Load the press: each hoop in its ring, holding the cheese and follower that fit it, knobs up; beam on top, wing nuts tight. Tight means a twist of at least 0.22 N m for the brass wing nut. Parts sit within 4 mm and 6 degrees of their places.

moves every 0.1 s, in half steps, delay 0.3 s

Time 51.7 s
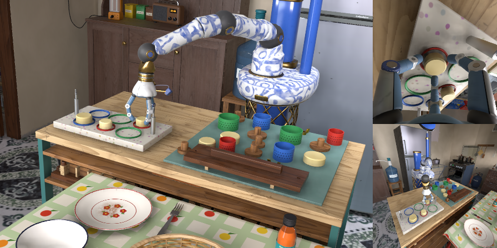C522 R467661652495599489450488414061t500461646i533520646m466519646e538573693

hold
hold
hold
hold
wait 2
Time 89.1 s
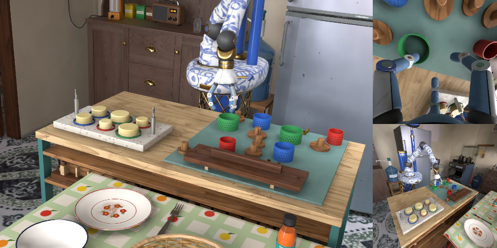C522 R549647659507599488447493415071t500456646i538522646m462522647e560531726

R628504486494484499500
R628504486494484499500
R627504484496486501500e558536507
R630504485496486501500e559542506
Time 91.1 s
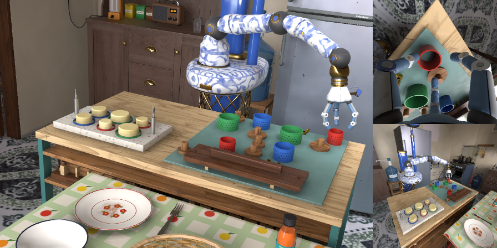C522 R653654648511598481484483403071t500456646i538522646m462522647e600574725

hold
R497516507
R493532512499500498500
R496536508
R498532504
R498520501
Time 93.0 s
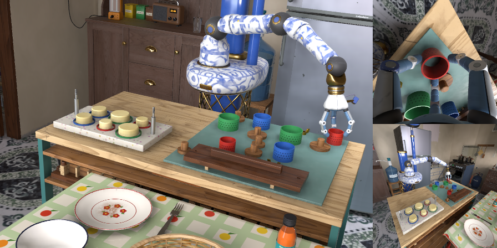C522 R652662650512597481484483403058t500463646i532519646m468518647e601575725

Rt500513496i483490494m517490493
Rt500519494i477487491m522487490
R498496501
R496478501i479488492m520488492
R487458499
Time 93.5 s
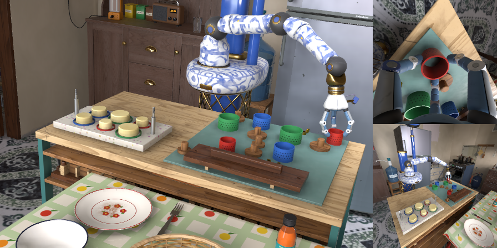C522 R652662650512597481484483403054t500464646i531518646m471517646e601575725

R461446500500504500500
R433446497501508502500e485432517
R404456497501510502500e477426516
R387468497503512501500e463424513
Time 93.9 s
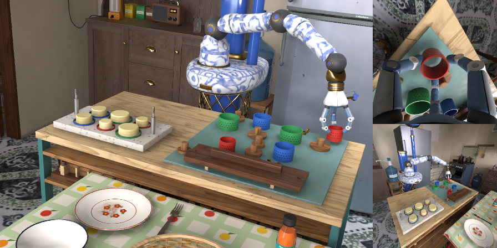C522 R651658650512597481484483403052t500465646i530517646m472517646e601571726

R377476496503512501500e457432505
R374480496501512502500e455442501
R374480496501512502500e454448500
R374480496501512502500
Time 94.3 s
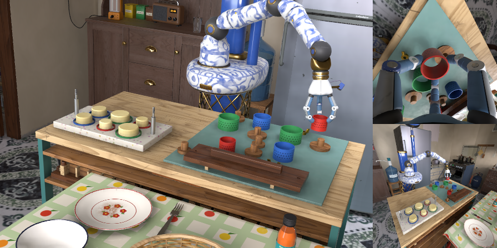C522 R631648649511598481477484404052t500465646i530517646m472517646e595555730

R376480494501512502500
R376480494501512502500
R376480494501512502500
R377480496501512502500
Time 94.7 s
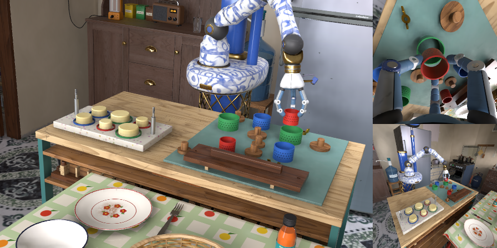C522 R604644648509598480468484407052t500465646i530517646m472517646e584542730

R377482496501512502500e454480492
R376480494501512502500m519487492e456486491
R376480494501512502500e452488489
R377480496500512500500e451490487
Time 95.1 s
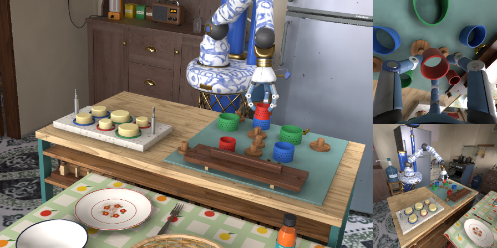C522 R576639646507598480460484410052t500465646i530517646m472517646e572535728

R377482496500512500500
R377480496501512502500
R376480494501512502500
R376480494500514500500
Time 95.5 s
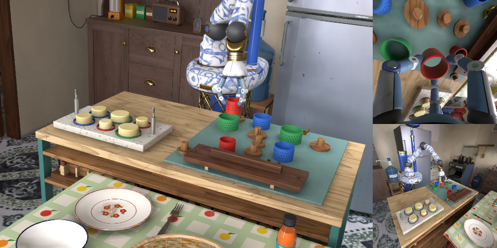C522 R548635645505598479452484414052t500465646i529517646m471516646e561532726

R378480495500514500500i480487492
R377480496500512500500
R376482494498512501500
R376482494499512503500e449524474
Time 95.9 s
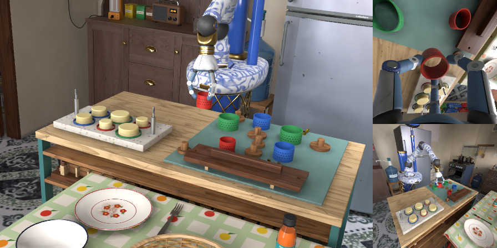C522 R521631644503598479444485419052t500465646i529517646m471516646e549532722

R378480495499512503500e446528474
R378480495498512501500e437530478
R375480497498512501500e429534480
R377482496498512501500e423542479
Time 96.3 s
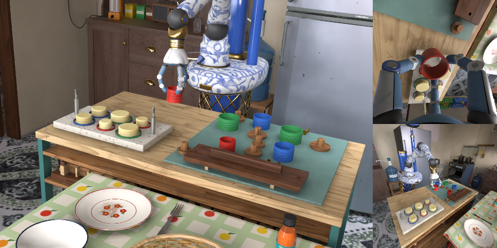C522 R493627643500598479437484424052t500465646i530517646m471516646e537535717

R377482493498512501500e417552484
R377484493498512501500e408560489
R378500495498512501500e402576494
R386524495498512501500e399594500
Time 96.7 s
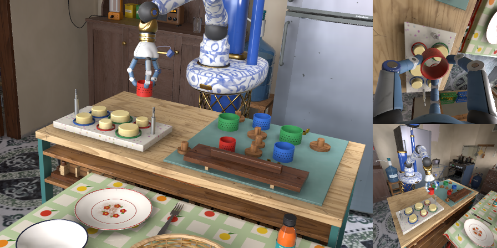C522 R466622642498598479430484430052t500465646i530517646m471516646e521544712

R423562496497512499500
R460590498496510501500
R487588495497508502500
R498576497498508501500
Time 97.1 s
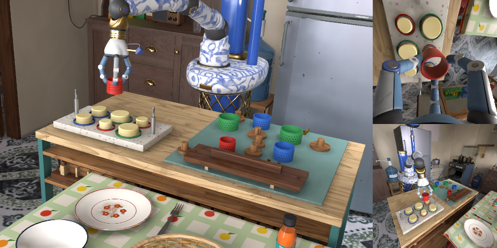C522 R439623641497598480424484437052t500465646i530517646m471516646e499561711

R500558500
R502540499498502501500
R502522499
R502508499t500518494i481486492
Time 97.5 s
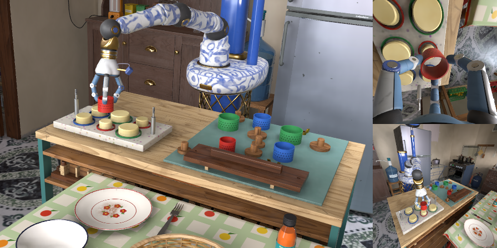C522 R434642640496598479419484443052t500465646i530517646m471516646e495571709

hold
hold
hold
hold
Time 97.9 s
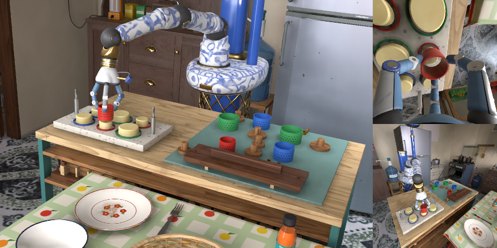C522 R434648640495597478419483444052t500465646i530517646m471516646e495572709

hold
R497508502503500498500
R495518503506500494500
R495526503
R499528503501500497500
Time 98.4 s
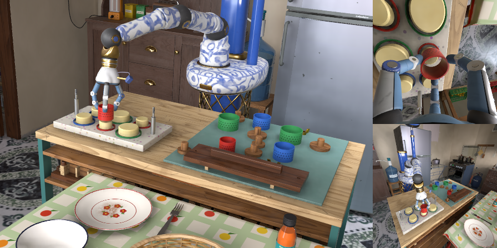C522 R434648640495598478419483444052t500465646i530517646m471516646e495572709

R501530502
R498532501
R497528499
R500520500
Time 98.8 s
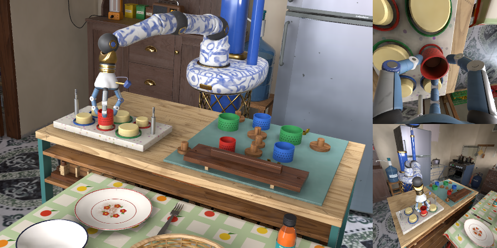C522 R433654641498598481419487443052t500465646i530517646m471516646e492578709

R500520500i480488492m518487493
R500518500
R500516500
hold
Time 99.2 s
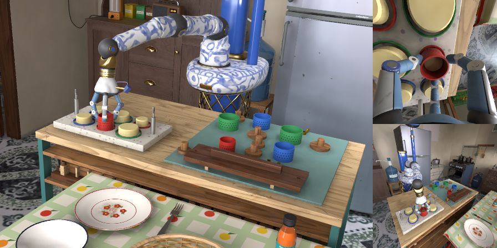C522 R433658641498598480419487444052t500465646i530516646m472516645e491581709

hold
R500508500t500509497i489494497m509493497
R500502500500500500500t500501500i499500500m501500500
R500500500t500499500i501500500m499500500
Rt500499500i501501500m499501500
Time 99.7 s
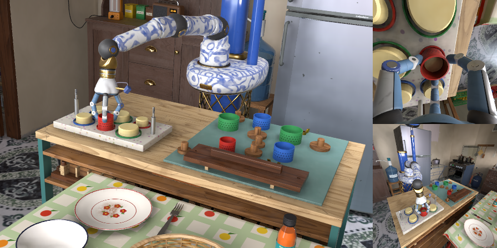C522 R433658641498598480419487443052t500465646i530516646m472516645e491581709

Rt500498500i501501500m499501500
R500498500t500498500i502501500m498501500
R500478500t500493500i506504500m492504500
R500456500t500494500i505503500
R500430500501498502500t500496500
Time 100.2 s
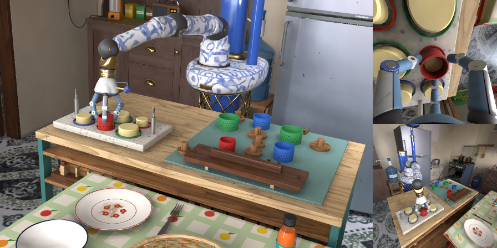C522 R433658641498598480419487443057t500462646i532518646m470517646e492580709

R503412501501494502500m497502501
R511396498501490502500i501501501m499501501
R524392493503488501500
R562424485503488501500e548450489
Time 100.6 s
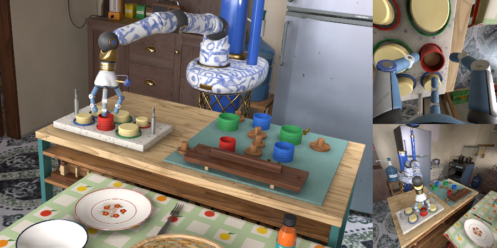C522 R433649641497598480419486443070t500456646i537521646m463521646e492576709

R597462476504488502500e588436477
R615494471504488502500
R616516472504488502500
R616524472504488502500
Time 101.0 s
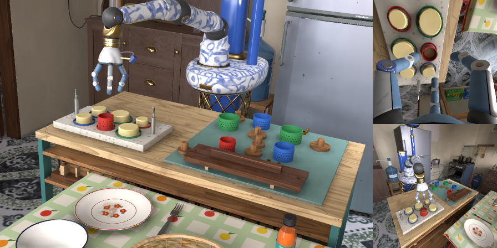C522 R440628639498598481424486436072t500456646i538522647m462522647e498566710

R618524471503488501500
R618524471503488501500
R618524471503488501500
R618524471504488502500e570506489
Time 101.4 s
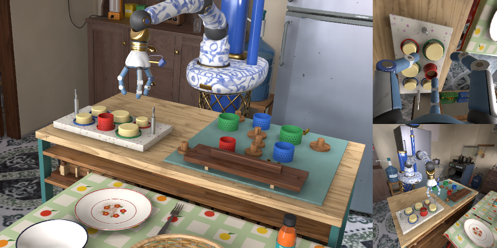C522 R466630633497599483431486429072t500456646i538522647m462522647e518555706

R615524471504488502500
R618524471503488501500
R615522471503488501500
R618524471503488501500
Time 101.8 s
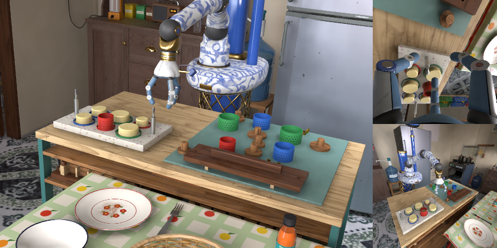C522 R492635626498599485438487423072t500456646i538522647m462522647e533554704

R615526471503488501500
R609526472501488502500
R601528475500490500500
R583532480502490499500
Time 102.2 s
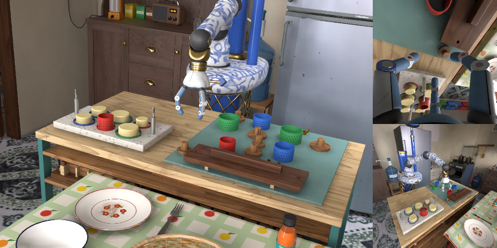C522 R518641620498599487445488417072t500456646i538522647m462522647e545558702

R562536485502492499500
R537536490500496500500e519536492
R518530495
R508518497
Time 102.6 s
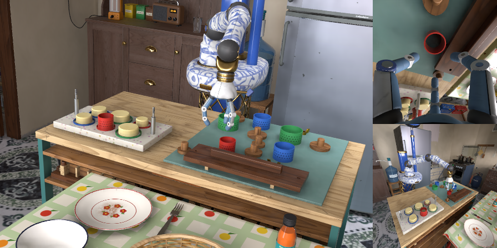C522 R540647615498599489452489413072t500456646i538522647m462522647e553566700

R500508500
hold
R500500500
hold
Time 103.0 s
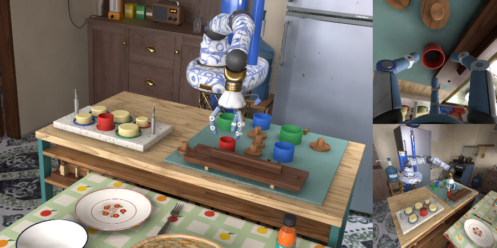C522 R546654613498599489454489412072t500456646i538522647m462522647e556572699

hold
hold
R498518501
R499536503500498500500
R499540503
